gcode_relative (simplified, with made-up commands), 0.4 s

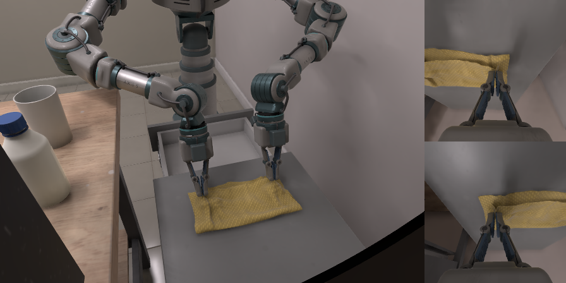R 628 -148 642, 34 -2 -94, 5 100 -1, 2. L 635 38 643, 33 -2 -94, 5 100 0, 2. Camera 1078 -239 1139, -76 21 -61, 29 96 -3

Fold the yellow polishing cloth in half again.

T1 G91 G1 X-11.4 Y-0.1 Z-20.5 A-0.2 B0.0 C0.0 S5.1
T2 G91 G1 X-11.4 Y0.4 Z-20.4 A0.0 B-0.2 C0.0 S0.0
